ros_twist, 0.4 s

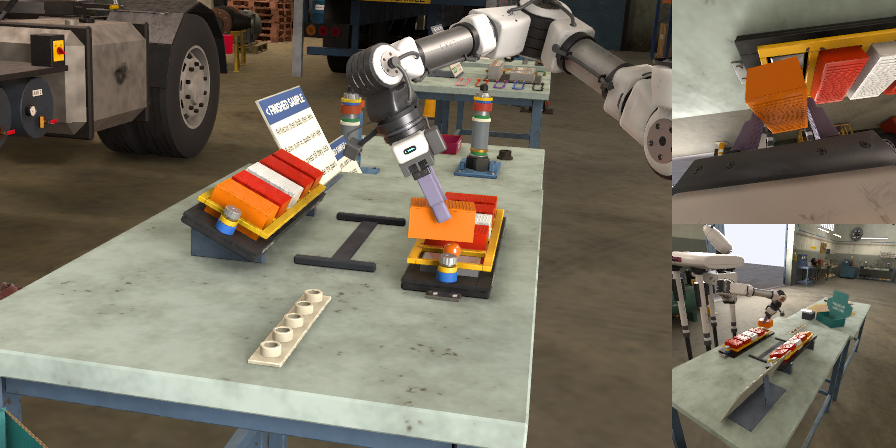R 578 6 116, -48 -6 -88, 12 -99 1, 57. Base. Camera 474 1327 427, 19 -95 -25, -98 -20 4

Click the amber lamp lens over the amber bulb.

twist: {linear: {x: -0.038, y: -0.034, z: 0.005}, angular: {x: 0.00, y: 0.01, z: -0.32}}
gripper: {position: 0.047}
cmd_vel: {linear: {x: 0.000, y: 0.000}, angular: {z: 0.000}}
